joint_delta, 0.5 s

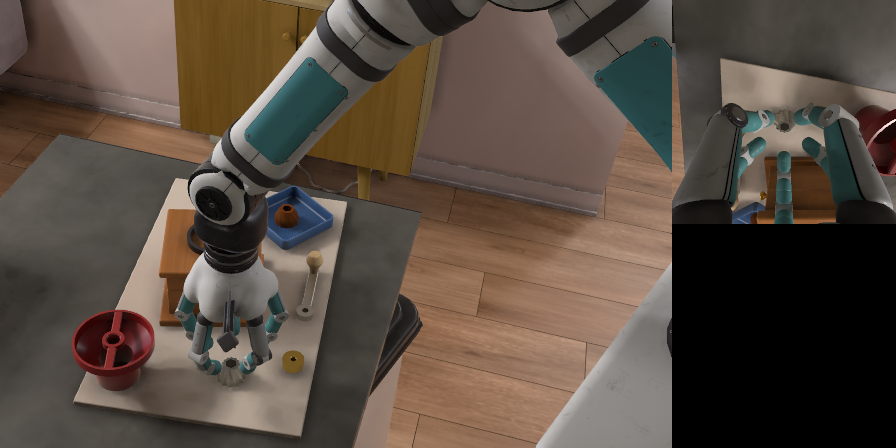R joints -16 43 105 0 32 29, 560 147 66, 0 0 -100, 98 -22 0, 48, tips 0 -32 147, 31 -10 147, 19 26 146, -19 26 146, -30 -10 147. Torso joints 863. Camera 68 660 868, 43 -63 -65, -78 -62 7

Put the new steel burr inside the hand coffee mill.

R503553476499472497499t500500500i500500500m500500500r500500500l500500500
